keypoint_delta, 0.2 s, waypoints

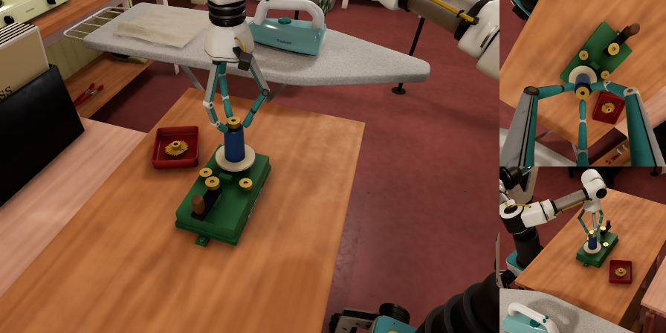R -37 429 567, 0 100 0, -99 0 17, 37, tips 0 -25 200, 21 13 200, -22 12 199. Camera 598, -1 70 71, 100 1 0

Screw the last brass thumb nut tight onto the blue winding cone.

R500500499494500524505500478t500500500i500500500m500500500
